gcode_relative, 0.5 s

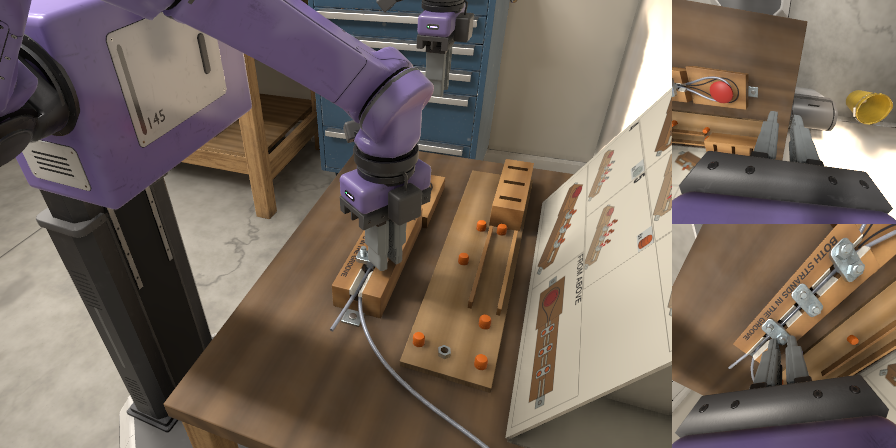R 459 -67 59, 0 0 -100, 55 83 0, 12. L 424 278 142, 0 0 -100, 1 100 0, 20. Base. Camera 623 -520 472, -36 71 -60, 91 42 -5

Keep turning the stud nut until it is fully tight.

T1 G91 G1 X1.3 Y1.4 Z-0.2 A0.0 B0.0 C10.5 S27.2
